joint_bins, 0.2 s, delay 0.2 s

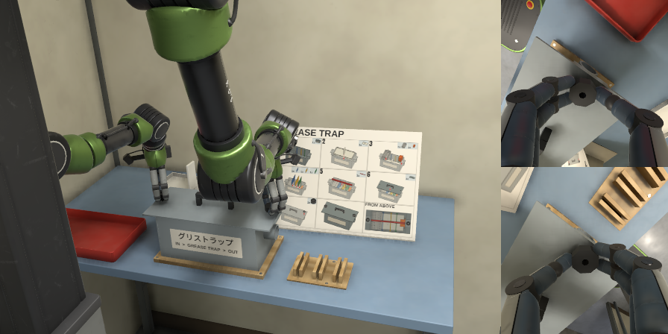R joints -4 16 71 27 -60 132, 606 -147 163, -4 -3 -100, -71 -70 5, 25, tips 0 -22 145, 12 19 146, -12 21 146. L joints -10 15 72 -27 -61 -132, 604 170 162, -4 -3 -100, 86 51 -5, 22, tips 0 20 144, 12 -20 146, -12 -20 145. Torso joints 831. Base. Camera -533 -536 831, 85 33 -42, 33 -94 -6

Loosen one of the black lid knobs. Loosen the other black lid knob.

131 143 106 140 83 51 15 128 129 128 128 126 128 128 127 128 125 143 107 114 82 206 15 128 128 128 128 128 128 128 128 128 128 128 128 128
